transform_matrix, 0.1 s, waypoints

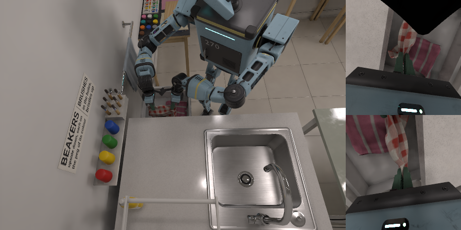R 544 -185 916, 21 20 -96, 76 58 29, 4. L 470 -88 918, 40 -8 -91, -76 -59 -28, 4. Base. Camera 864 366 1975, -29 -35 -89, -60 79 -11
right matrix: -0.613 0.761 0.212 0.544 0.790 0.579 0.201 -0.185 0.030 0.291 -0.956 0.916; gripper: 0.004
left matrix: 0.513 -0.759 0.401 0.470 -0.807 -0.586 -0.077 -0.088 0.293 -0.284 -0.913 0.918; gripper: 0.004
base: 0.000 0.000 0.000

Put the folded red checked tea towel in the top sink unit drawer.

right matrix: -0.617 0.760 0.205 0.539 0.787 0.586 0.196 -0.189 0.028 0.282 -0.959 0.902
left matrix: 0.519 -0.762 0.387 0.465 -0.803 -0.590 -0.082 -0.092 0.291 -0.268 -0.918 0.904; gripper: 0.005
